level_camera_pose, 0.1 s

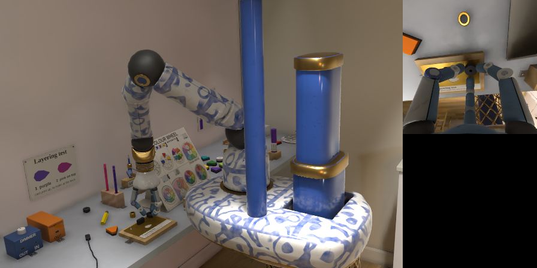R -213 599 1279, 0 100 0, 96 0 29, 25, tips 0 -19 146, 18 12 147, -18 11 146. Base. Camera 644, -2 26 97, 100 6 0
R447650570500600500596500529025t500500500i500500500m500500500 B500500500

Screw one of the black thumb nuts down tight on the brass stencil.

R447650570500600500574500567026t500499501i501500500m499500500
